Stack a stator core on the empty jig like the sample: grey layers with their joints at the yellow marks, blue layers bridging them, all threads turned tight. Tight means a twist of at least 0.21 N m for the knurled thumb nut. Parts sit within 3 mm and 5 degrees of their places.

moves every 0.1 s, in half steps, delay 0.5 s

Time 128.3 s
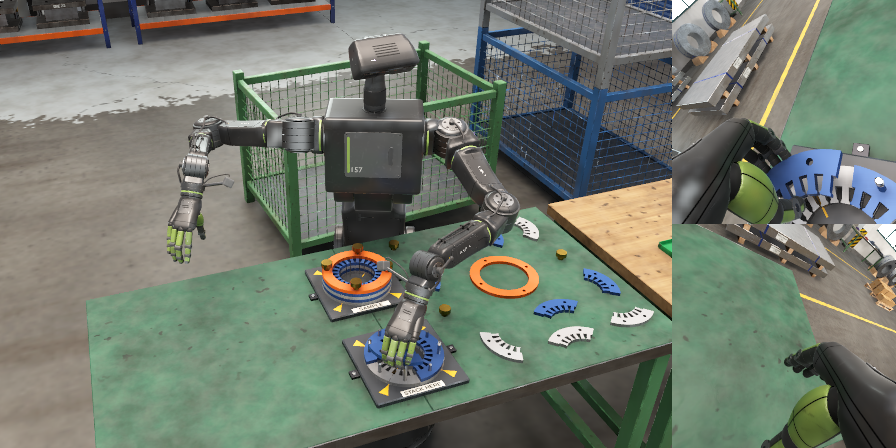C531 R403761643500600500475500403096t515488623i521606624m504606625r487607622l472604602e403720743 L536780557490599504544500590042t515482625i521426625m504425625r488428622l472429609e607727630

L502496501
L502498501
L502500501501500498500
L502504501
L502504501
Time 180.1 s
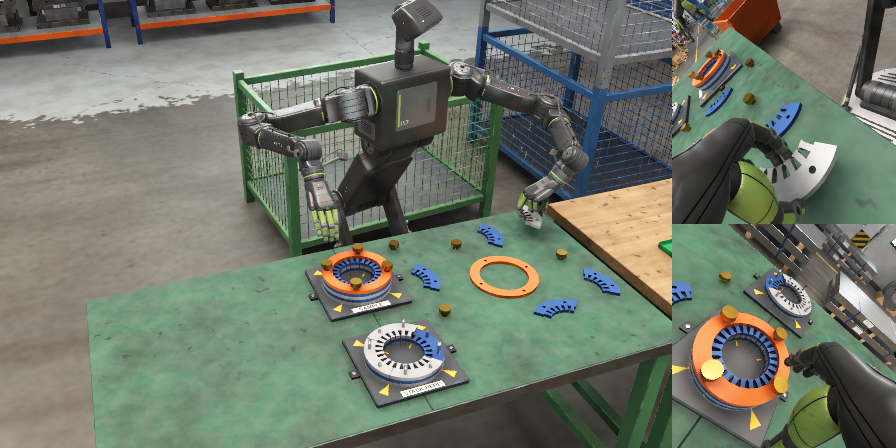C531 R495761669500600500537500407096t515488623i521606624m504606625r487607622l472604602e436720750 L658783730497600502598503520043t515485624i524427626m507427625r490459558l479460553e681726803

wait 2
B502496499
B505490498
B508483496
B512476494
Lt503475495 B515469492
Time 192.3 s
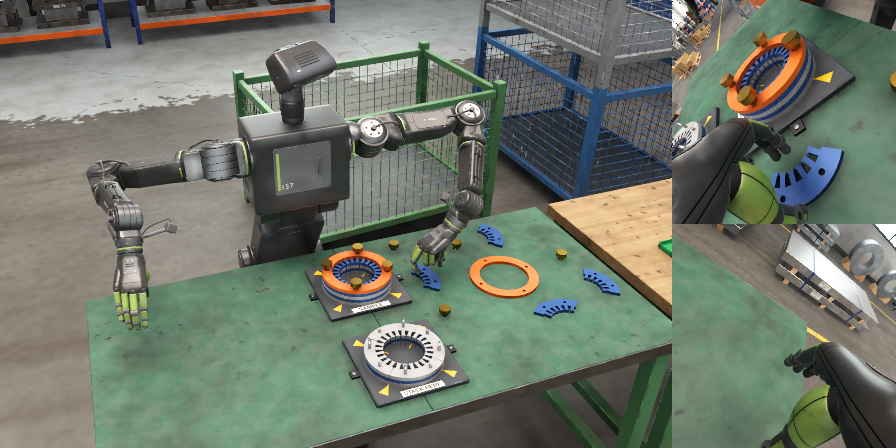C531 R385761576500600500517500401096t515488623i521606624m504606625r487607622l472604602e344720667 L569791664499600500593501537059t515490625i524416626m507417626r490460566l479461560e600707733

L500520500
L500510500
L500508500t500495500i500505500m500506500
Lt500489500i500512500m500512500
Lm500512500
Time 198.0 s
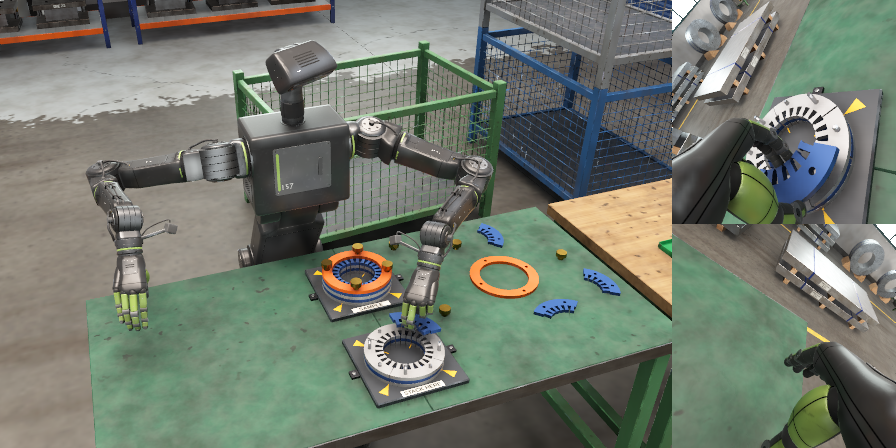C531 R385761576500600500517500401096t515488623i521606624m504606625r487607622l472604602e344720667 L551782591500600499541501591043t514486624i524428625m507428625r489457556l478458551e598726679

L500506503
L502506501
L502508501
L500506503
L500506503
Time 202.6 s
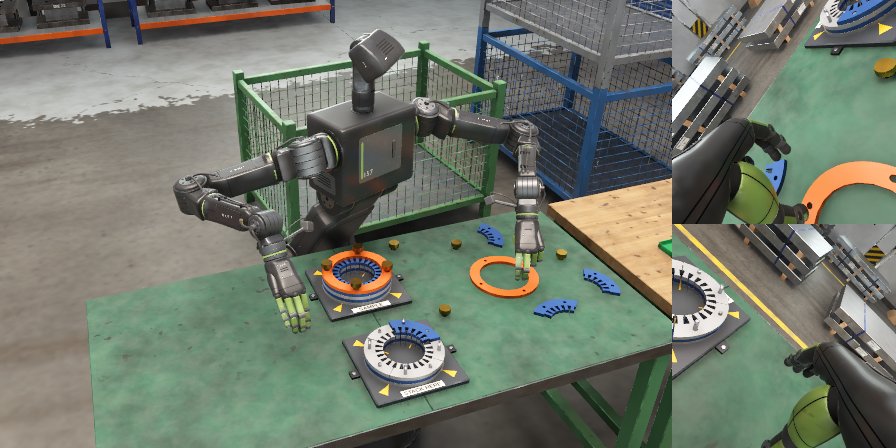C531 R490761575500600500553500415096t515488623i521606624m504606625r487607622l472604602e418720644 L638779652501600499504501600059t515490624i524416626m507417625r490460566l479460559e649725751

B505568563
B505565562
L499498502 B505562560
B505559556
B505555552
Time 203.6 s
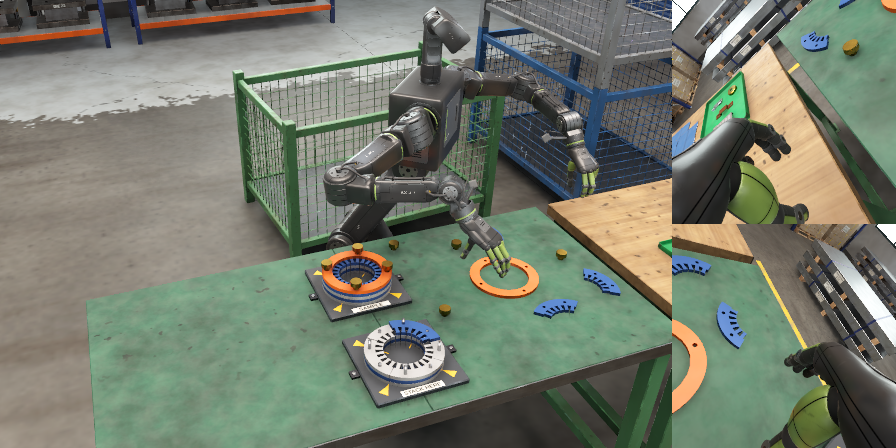C531 R609761630500600500586500449096t515488623i521606624m504606625r487607622l472604602e512720657 L704779766501600499457501590059t515490624i524416626m507417625r490460566l479460559e669725859

B503522521
B502515515
B501509508
hold
hold
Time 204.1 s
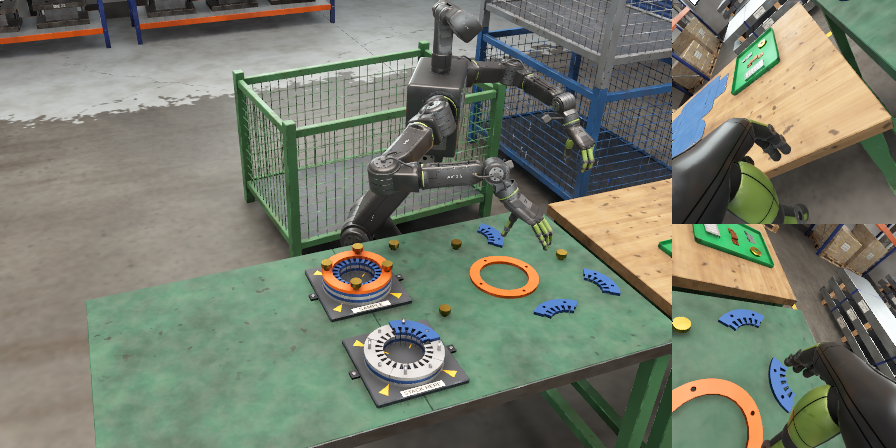C531 R636761654500600500592500461096t515488623i521606624m504606625r487607622l472604602e535720668 L713779802501600499446501584059t515490624i524416626m507417625r490460566l479460559e665725886

hold
hold
hold
hold
hold
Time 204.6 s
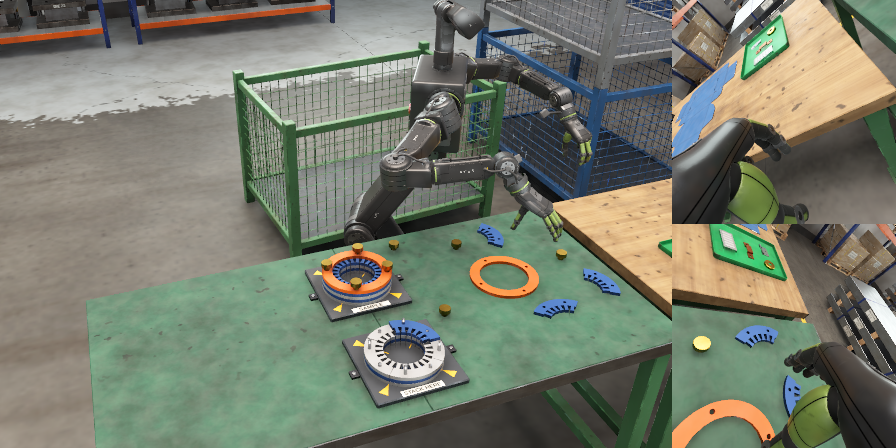C531 R643761662500600500593500464096t515488623i521606624m504606625r487607622l472604602e543720673 L714779812501600499443501582059t515490624i524416626m507417625r490460566l479460559e663725898

Ri501500500r500495501
Rm501500500r500472499l501485506
Ri502500500m502500500r501441477l505454502
Rr502443452l507438477
Rr504470449l505456453
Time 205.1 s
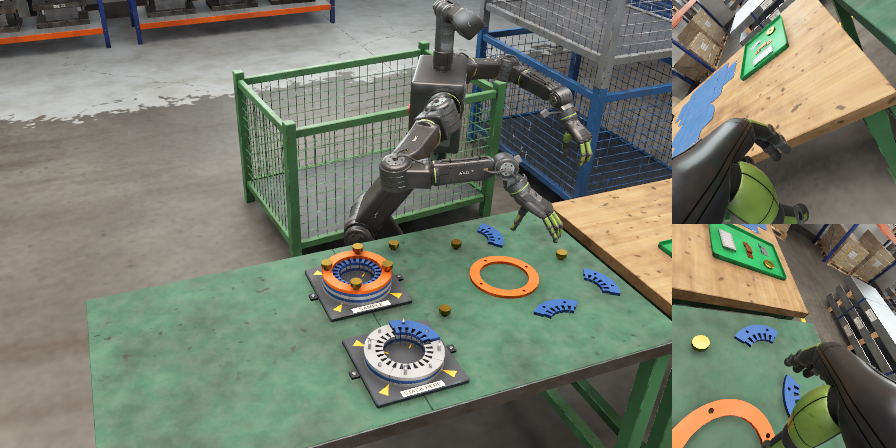C531 R643761661500600500593500464096t515488623i521606624m504606625r487607622l472604602e543720673 L714779812501600500443501582059t515490624i524416626m507417625r490460566l479460559e663725897

Rl502485461
Rl501500480
hold
R506502502500496500500t500502501i500497501m500499500r500500499l501500497 L495496512500498500500
R524512500500488500500t500507502i500495502m500496501r500500498l500500498 L490492533500490500500
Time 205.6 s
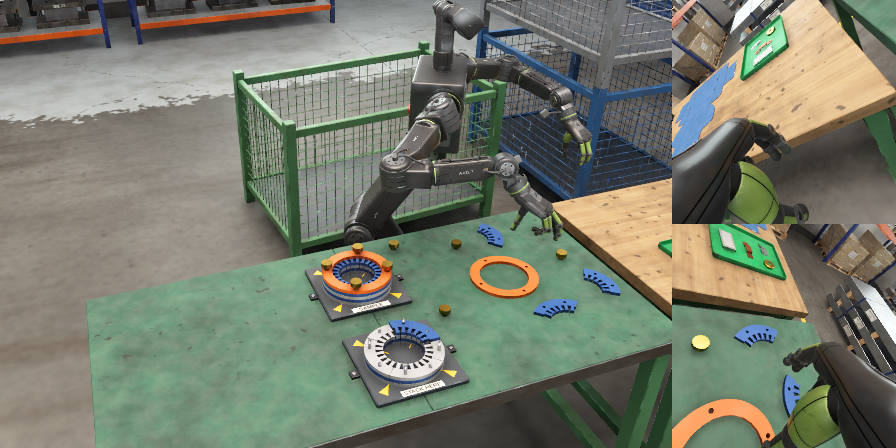C531 R643761661500600500593500464096t515488623i523605624m506606625r490540577l478539580e543720673 L714779811501600500443501582059t515490624i524416626m507417625r490460566l479460559e663725897

R541520498500480500500t500501500i500497501m500499500r500500499l500500499 L483486559500482500500
R552524498500476500500t500509502i500494501m500494500r500500499l500500499 L476482583499474502500
R557528499500474497500t500501500i501501499m500499499r500500501l500500501 L471478597497470500500
R557528499500474497500t500502500i501501499m500496500 L470478601499470502500
R555528497500474500500t500503499i501503498m500495500 L470478601499470502500
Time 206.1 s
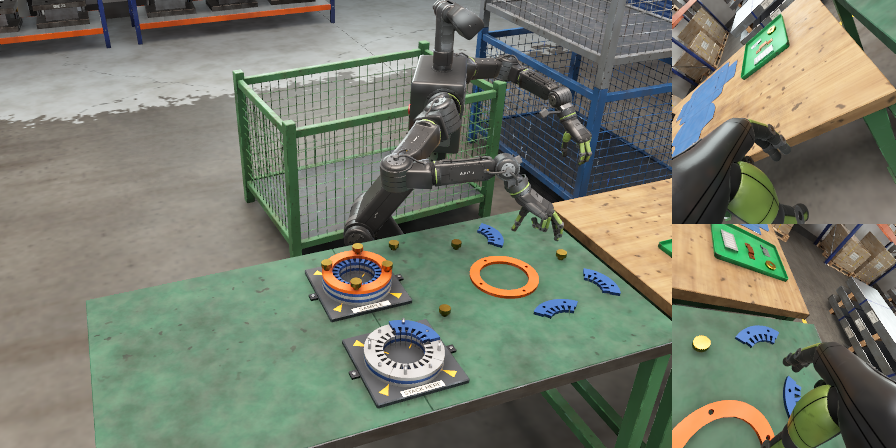C531 R645763661500600500595500468096t515490624i523603625m506605626r490540566l479539560e545719671 L713779815502600500440501580059t515490624i524416626m507417625r490460566l479460559e661724900

R558530497500474500500i500503498 L470478601500470500500
R558530497500472497500t500505500i500497498m501495500 L470480601500470500500
R556528496500472497500t500505501i500502499m500498500l500500499 L472478600499470502500
R556528496498474499500t500516501i500500499m500493500r500500498l501500498 L472478600499470502500
R556528496498474499500t500503500i500500499m500495500r499500500l501500500 L470480599500470503500
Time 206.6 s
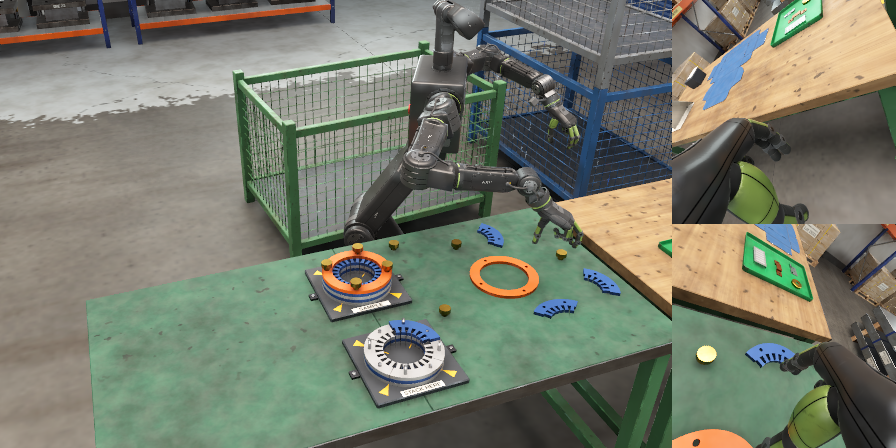C531 R661771660500600501600500493086t515496624i524595627m506599625r490540566l478539560e561712664 L706773840501600499421501561059t515490624i524416626m507417625r490460566l479460559e643718917

R555530497500474500500t500501499i500492499m500495500r500500501 L472478600500470503500
R556530496501472498500t500499500i500500499m500499500r500500501 L472478600500470500500e419470511
R556528496500472497500t500513499i500499500m500493499r500500498l500501498 L470478599500470500500
R556528496500474497500t500503500i500496500m500495500r500500499l500501500 L470480596500470500500
R552528498498476499500t500500499i500496500m500496500r500500501l500500501 L474482586502474501500
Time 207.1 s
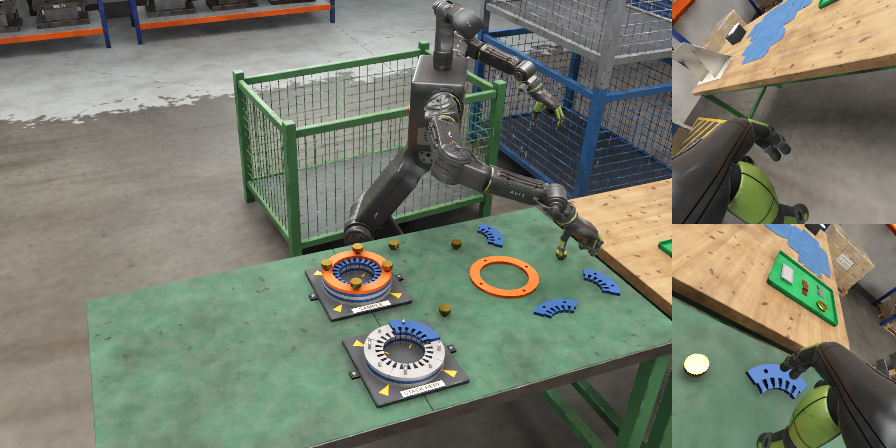C531 R677780659500600501598500519068t515509625i523594626m506591625r490540565l479539559e583707661 L698768867501600500406501535059t515490624i524416626m507417625r490460566l479460559e619707926

R538528499498482499500t500497500i500496500r500500501l500499501 L479486567502480501500
R523524498500490497500t500499500i500496500 L488490545500486500500
L493494520
R498500499500498500500t500507500m500497500r500500499l500500499
Rt499500500i500499500m500499500r500500501l501500500
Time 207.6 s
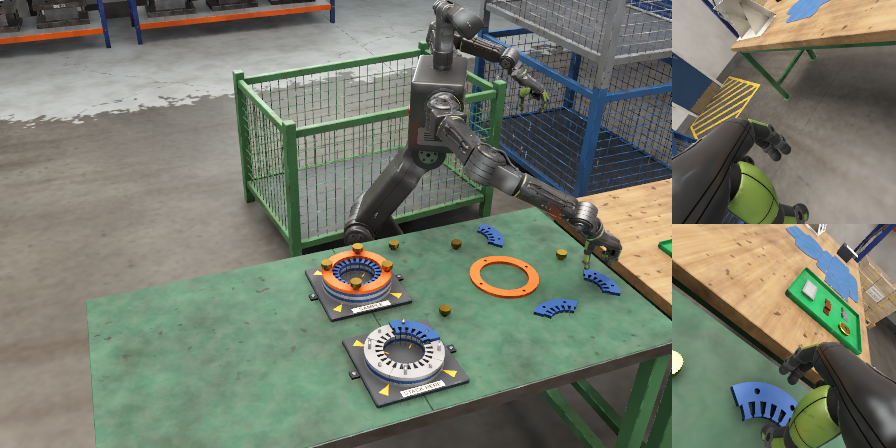C531 R692787658501600501591499540059t515513624i523589626m506584625r490540565l479540559e602710664 L691763891501600500401501510059t515490624i524416626m507417625r490460566l479460559e602700927

Rt500498500r500500501
Rm500501500
hold
R496496499 L498498499
hold
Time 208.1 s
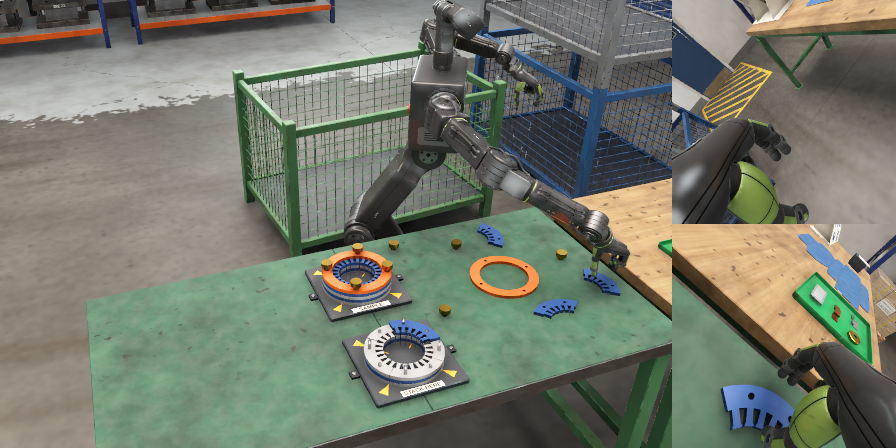C531 R696792658501600501588498547054t515514624i523584626m506582625r490540566l479539559e611715667 L689761899500600500400500502059t515490624i524416626m507417625r490460566l479460559e595697927

hold
hold
R500514494
R501532490498498499500
R500536494
R500528497
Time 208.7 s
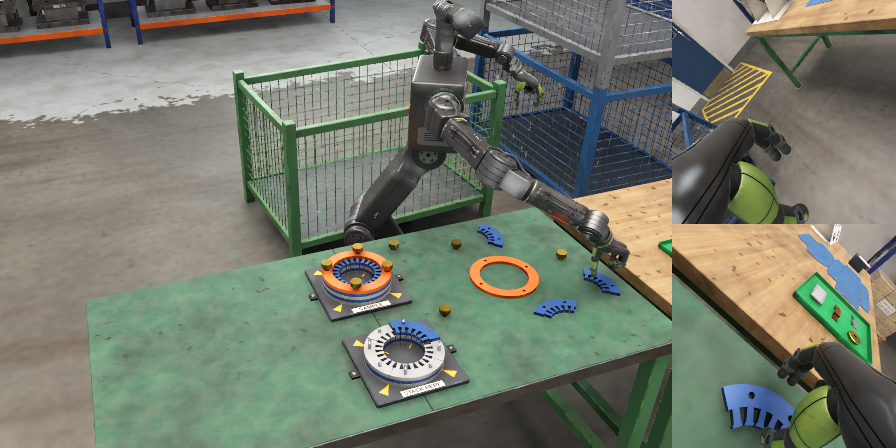C531 R696791658501600501588499547058t515510624i523584626m506583625r490540567l479539560e611715667 L689761899500600500400500502059t515490624i524416626m507417625r490460566l479460559e595697927

R498518499
R497510500e502518501
hold
hold
hold
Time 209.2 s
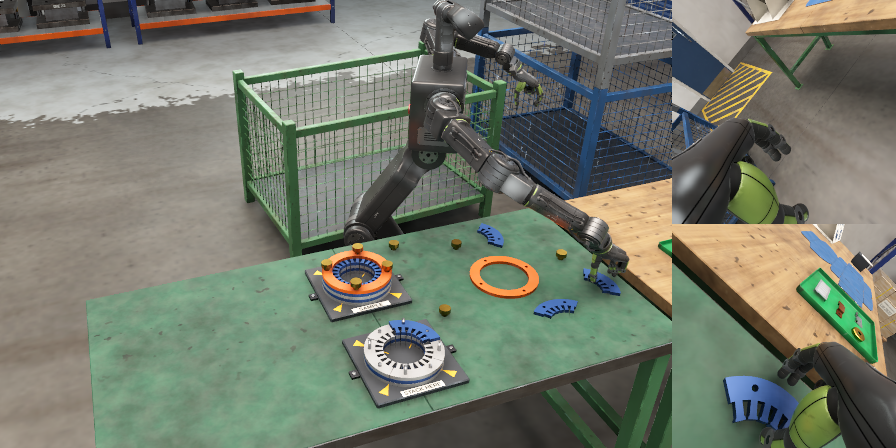C531 R696798656501600501588499548058t515510624i523584626m506583625r490540567l479539560e613720668 L689761899500600500400500502059t515490624i524416626m507417625r490460566l479460559e595697927

Rt500512500i500489500m500488500
Rt500513500
Ri500488500m500488500
Rt500503500i500491500m500499500
Rt501508499i500497499m500496498r500500498l500501499
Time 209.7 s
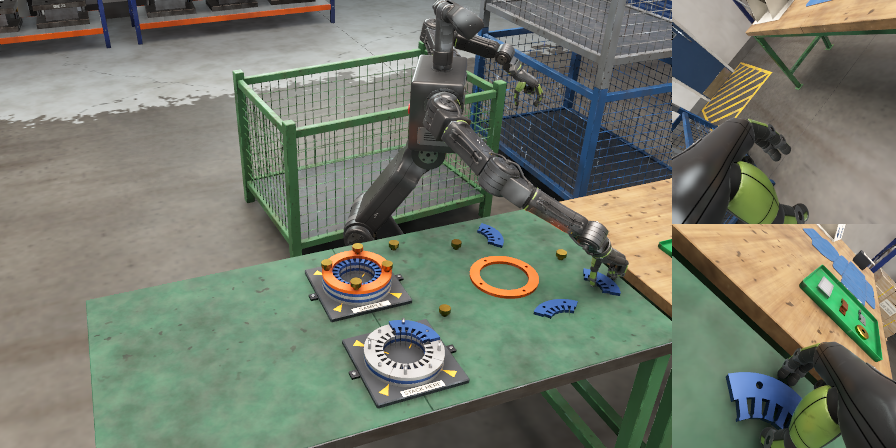C531 R696800656501600501588499548058t515510624i523584626m506583625r490540567l479539560e613722669 L689761899500600500400500502059t515490624i524416626m507417625r490460566l479460559e595697927

Rt501518497i499494498m500493497r500500497l500500497
Rt502525494i499491497m500490496r500500497
Rt502524495m500490497r500500497l501500497
R499496502t502525495i499488498m500488497r500500497
R499482502r500500497l501501498
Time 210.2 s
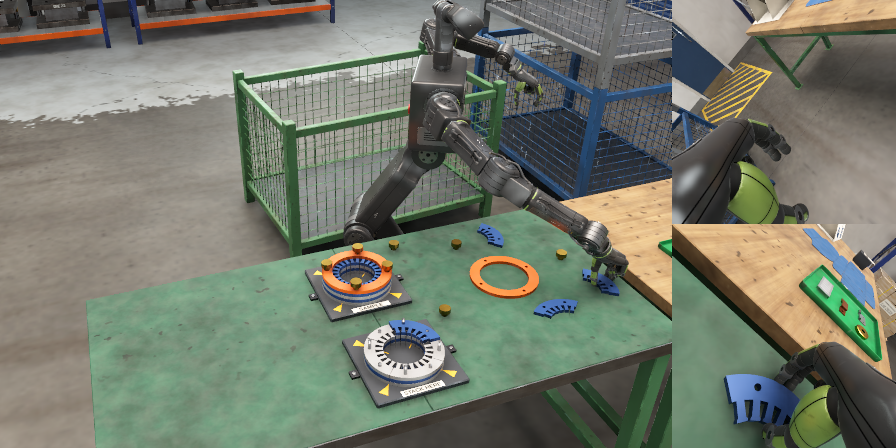C531 R696799656501600501588499548043t515515625i524573626m506574626r490540566l479539559e613722669 L689761899500600500400500502059t515490624i524416626m507417625r490460566l479460559e595697927

R500466500r500500497l500500498
R498452499 L497498500
R499454502r500501497l500500498
hold
hold
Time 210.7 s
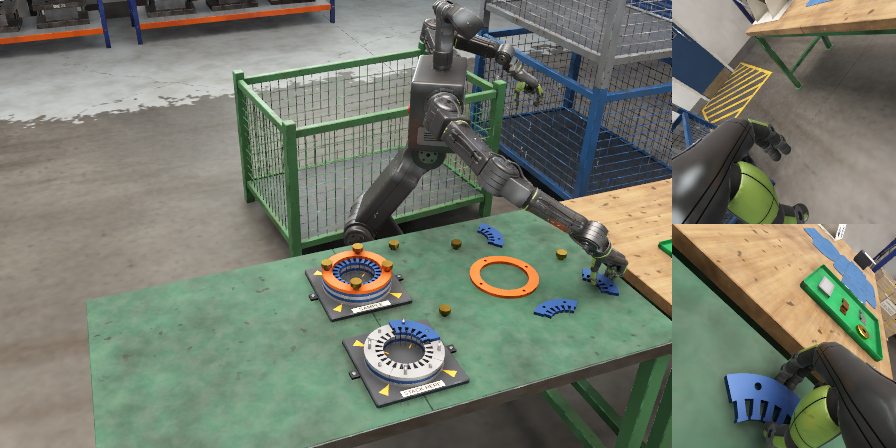C531 R696799657501600501588499548041t515517624i524573626m507574625r490540561l479539556e613722669 L689761899500600500400500502059t515490624i524416626m507417625r490460566l479460559e595697927

Ri498488497r499501499l500501499
hold
R497494500
Rm499488496r500501499l500501499
R496492502
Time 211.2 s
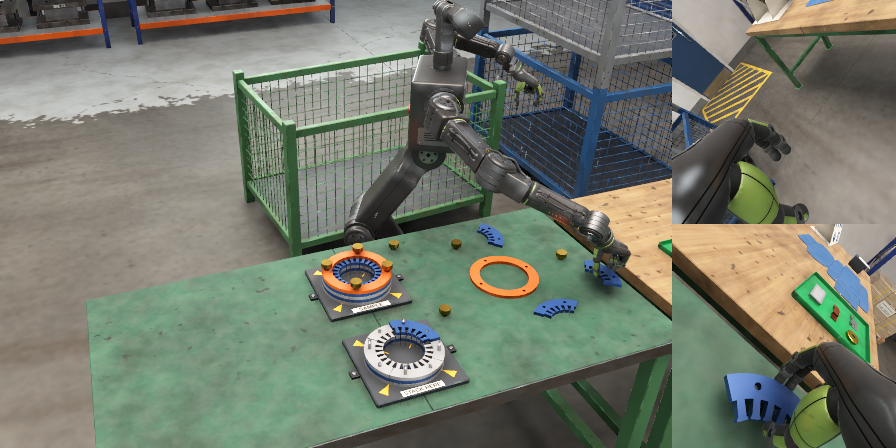C531 R696791656501600501588498548041t515517624i524573626m507574626r490541558l479540553e610718667 L689761899500600500400500502059t515490624i524416626m507417625r490460566l479460559e595697927

hold
hold
hold
B499497497
B497488488
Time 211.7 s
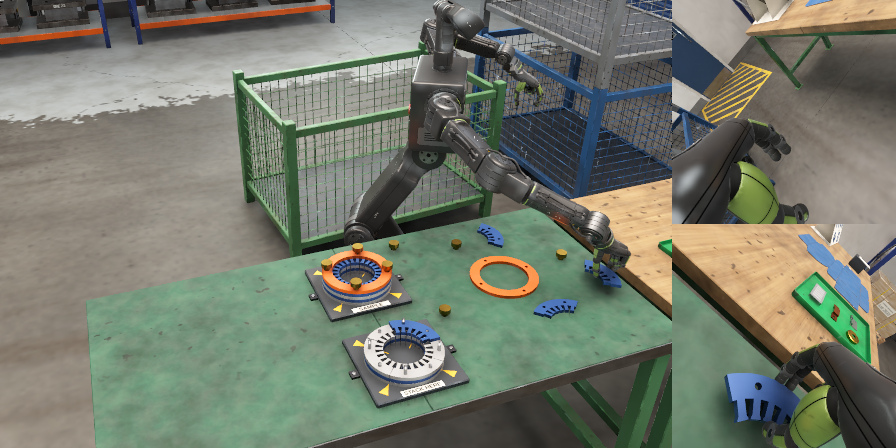C531 R696791656501600501588498548041t515517624i523573625m506573625r490542557l478541551e610718667 L689761899500600500400500502059t515490624i524416626m507417625r490460566l479460559e595697927

B493477476
R494500492500500500500 B488465465
B485455456
B483448448
R497496497 B481445443
B480444442
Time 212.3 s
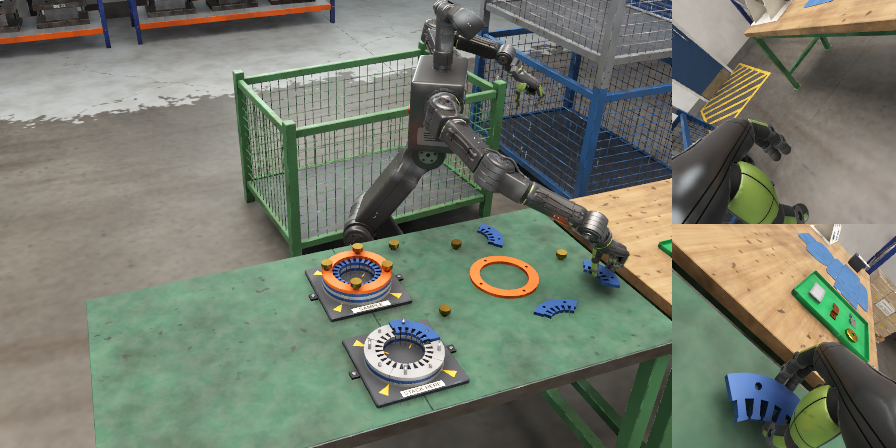C531 R693791654501600500588499547041t515517624i523573625m506573625r490542556l478541551e607717664 L690762896500600499400500503059t515490624i524416626m507417625r490460566l479460559e596697925

B481446444
B483450449
B485456455
B488465464
B492476475
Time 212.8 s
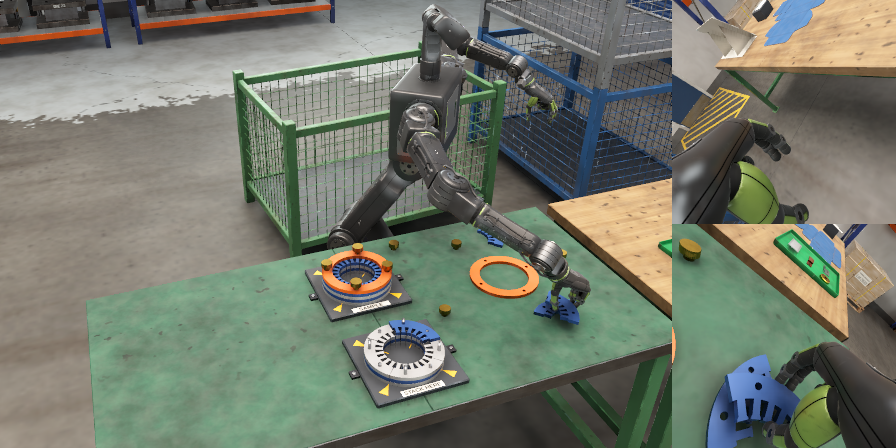C531 R646792608501600500596499528041t515517624i523573625m506573625r490542556l478541551e559717635 L691761847500600500403500523059t515490624i524416626m507417625r490460566l479460559e606697891

B496488488
hold
hold
hold
L497496497500500500500
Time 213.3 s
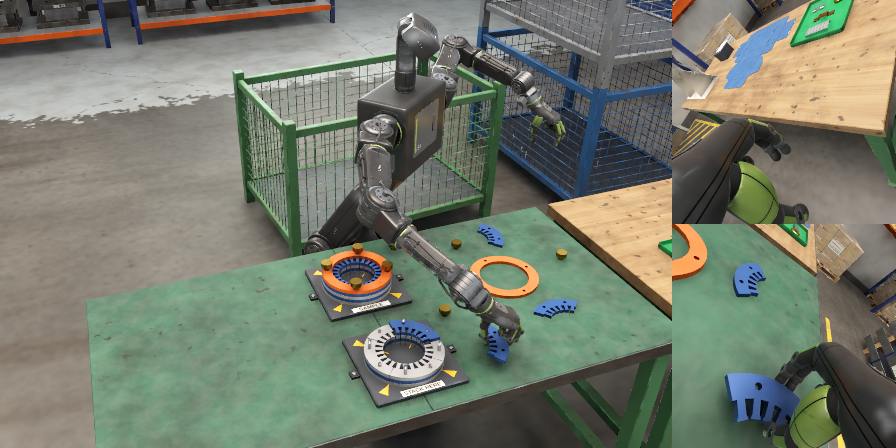C531 R599792578501600500599499511041t515517624i523573625m506573625r490542556l478541551e522717621 L684760805501600500408501539059t515490624i524416626m507417625r490460566l479460559e609697866

hold
hold
hold
hold
hold
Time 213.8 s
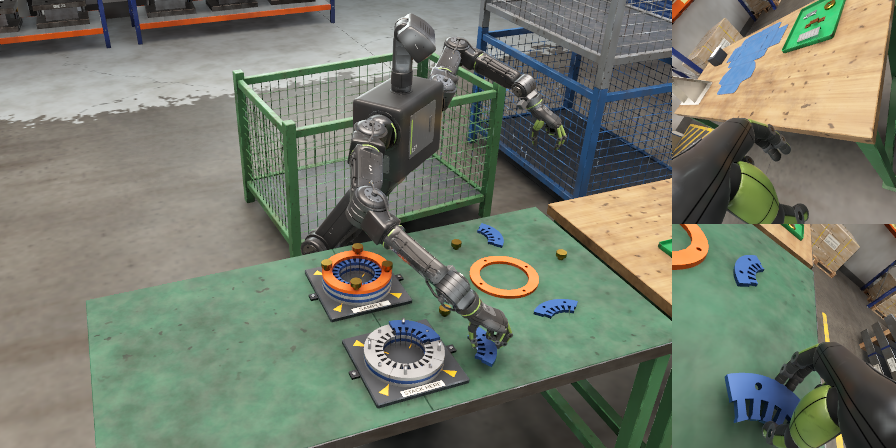C531 R597791578501600500599499510041t515517624i523573625m506573625r490542556l478541551e521717621 L685762804500600500408500540059t515490624i524416626m507417625r490460566l479460559e609697866

R499492502
R493474499500502500500
R484456497500506500500
R464452490500516500500
R442460481500526500500
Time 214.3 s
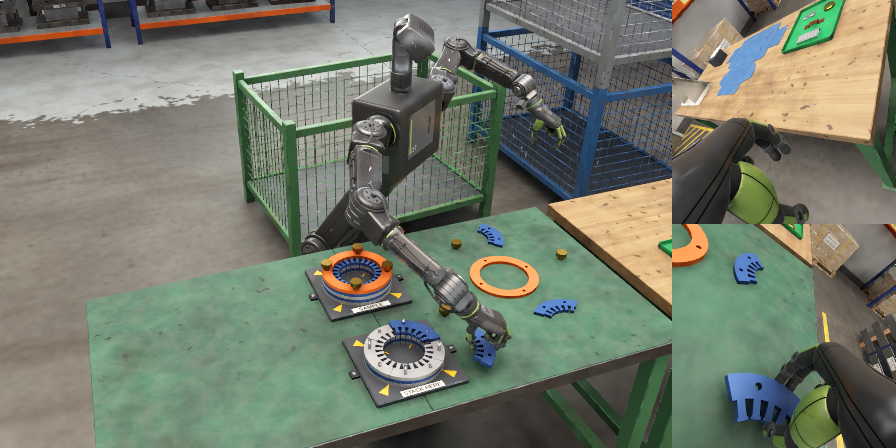C531 R596791577501600500599499510041t515517624i523573625m506573625r490542556l478541551e521717620 L684761803500600500409500540059t515490624i524416626m507417625r490460566l479460559e609698866

R429468478500530500500
R427474477500532500500
R429478475500532500500
R429478475500532500500
R430478477500530500500
